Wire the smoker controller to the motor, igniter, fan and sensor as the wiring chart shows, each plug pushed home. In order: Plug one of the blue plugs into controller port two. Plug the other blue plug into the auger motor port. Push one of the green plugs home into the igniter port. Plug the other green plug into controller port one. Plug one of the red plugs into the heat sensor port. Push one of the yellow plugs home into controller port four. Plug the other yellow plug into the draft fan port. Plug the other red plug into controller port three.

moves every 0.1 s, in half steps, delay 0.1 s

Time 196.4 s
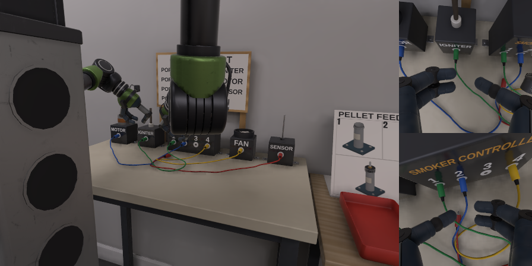C513 R480559482514587547589510455024t500479629i512520631m488520631e499514363 L441546494521585548593498462026t500522630i512479630m488479631e397514390

hold
hold
R501498497
R502498495
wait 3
R499502492502492499500
R498508484502482499500
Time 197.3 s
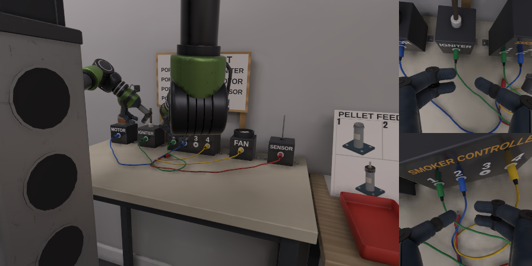C513 R480559482514587547589510455024t500479629i512520631m488520631e499514362 L441546494521585548593498462026t500522630i512479630m488479631e397514390

R497512473503472497500
R497514467505464496500
R497516462504460494500
R496516460504458494500
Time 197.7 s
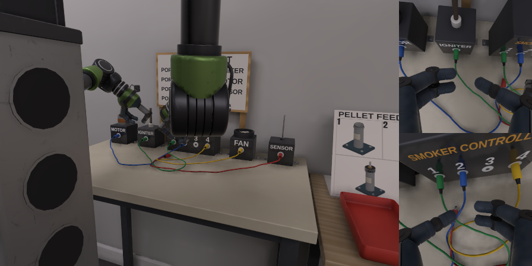C513 R480560479509586550594509467024t500479629i512520631m488520631e500514359 L441546494521585548593498462026t500522630i512479630m488479631e397514390

R495516461505458496500
R495516461505458496500
R495516463505458496500
R496516465505460496500
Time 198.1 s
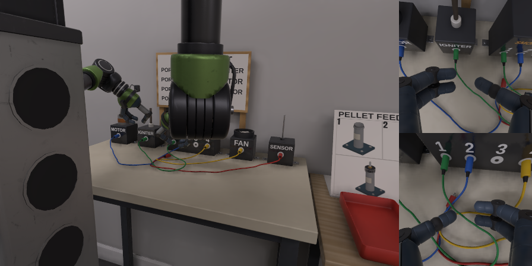C513 R479563472499585553599507491024t500479629i512520631m488520631e500514355 L441546494521585548593498462026t500522630i512479630m488479631e397514390

R496514469503466497500
R496510476501474497500
R498506486
hold
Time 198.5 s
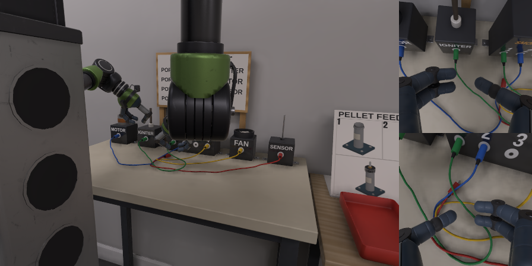C513 R478566467490584554599504512024t500479629i512520631m488520631e500514353 L441546494521585548593498462026t500522630i512479630m488479631e397514390

hold
hold
R500470489 L514500481502510504500
R504444479499502498500 L530502464502520506500
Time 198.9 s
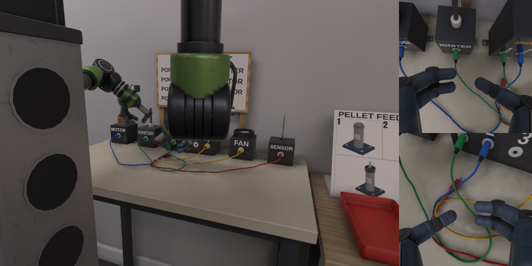C513 R478566467489584553599504515024t500479629i512520631m488520631e500514353 L441546494521585548593498462026t500522630i512479630m488479631e397514390

R530432462496508500500 L550504442504532509500
R563438448491518499500 L560504432504540509500
R594454435487524499500 L568506424505546511500
R610466432484528498500 L569508421505548511500
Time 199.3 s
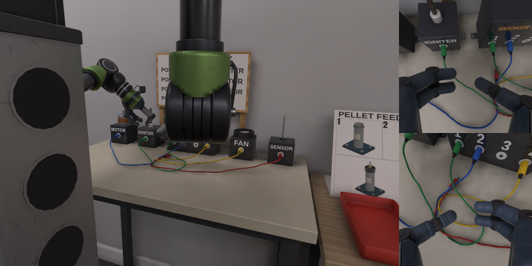C513 R482557462491585552599504511024t500479629i512520631m488520631e500514349 L448547487525585546586503449026t500522630i512479630m488479631e396514388

R618474429483530496500 L569512421505548511500
R620478428481532497500 L569516421504548509500
R620478429483532496500 L569520421506548508500
R622480428485532495500 L569526421506550508500
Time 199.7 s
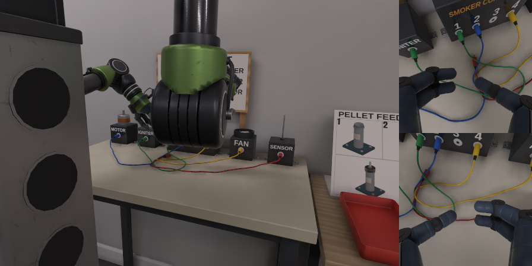C513 R501552450499589545600504494024t500479629i512520631m488520631e497513342 L460549474531586541568510428026t500522630i512479630m488479631e394514386

R622480428487532495500 L569532421507550506500
R622482428489534494500 L569536421507550506500
R622482430491534493500 L567542422509548505500
R622484428492534492500 L567544422509548505500
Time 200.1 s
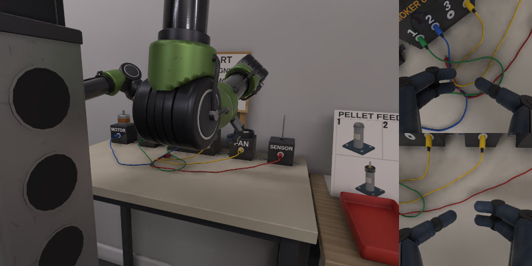C513 R521549439509592537597501476024t500479629i512520631m488520631e492513339 L472554461538586535545516412026t500522630i512479630m488479631e393514387

R622484428496532491500 L567546422508548503500
R621486426498532490500 L564546426508548503500
R622486428501532487500 L554540436507540501500
R622488428503534486500 L542532450505532502500
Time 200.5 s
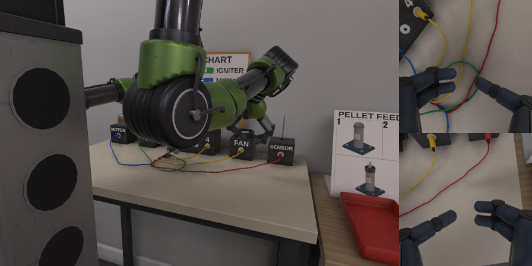C513 R542546427518593532591496458024t500479629i512520631m488520631e488513341 L483562448544585528519522404026t500522630i512479630m488479631e394514389

R622488428505534485500 L526518468
R621488426505534485500
R619488427505532485500 L503502492500504500500
R616488430505530485500 L499500498
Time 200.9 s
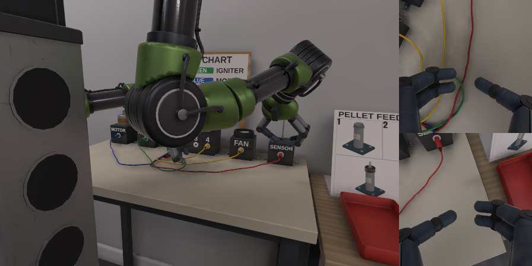C513 R562544415531590530581492442024t500479629i512520631m488520631e487513346 L489566442546585524505525403026t500522630i512479630m488479631e395514391

R598490440505526487500
R580492452504522490500
R550494468
hold
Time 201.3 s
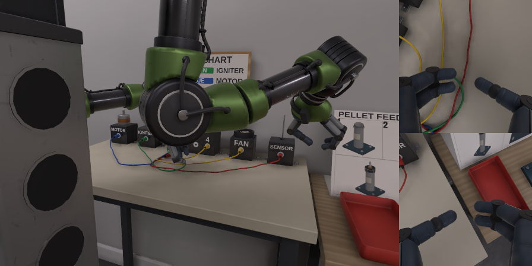C513 R580543405541587527571489430024t500479629i512520631m488520631e490514350 L489566441547585524504524403026t500522630i512479630m488479631e395514391

hold
hold
hold
hold
hold
